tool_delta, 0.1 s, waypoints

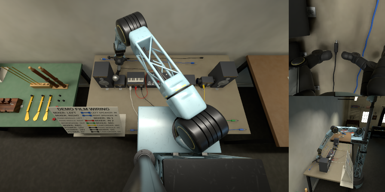R -242 1085 733, -17 98 4, 3 -3 100, 23, tips 0 -24 158, 30 125 157, 0 22 160, -30 125 156. Base. Head 0 69. Camera 1114, 0 93 36, 100 0 0

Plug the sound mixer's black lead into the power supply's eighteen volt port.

R501499529499500501499t500500500i500500500m500498500 B500500500 E501495
